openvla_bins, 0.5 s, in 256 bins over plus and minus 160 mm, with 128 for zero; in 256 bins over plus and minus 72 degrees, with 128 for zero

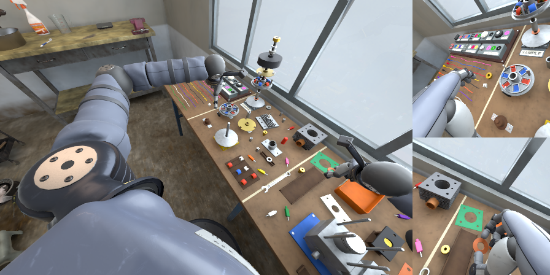R 462 125 507, -10 43 90, 91 -33 25, 15, tips 17 25 107, 17 65 108, 6 44 67, -10 41 60, -22 40 55. L 50 -193 671, 0 62 79, -9 78 -62, 96, tips 15 31 112, 21 -124 112, 4 -125 114, -13 -124 110, -29 -119 90. Base. Head 35 52. Camera 1384, 0 -62 -79

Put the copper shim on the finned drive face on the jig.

50 78 149 128 112 108 30 128 128 128 128 128 128 128 128 128 128 128 128 128 128 128 128 128 128 128 128 128 255 128 128 128 128 128 128 128 128 128 128 128 128 128 128 128 128 128 128 128 128
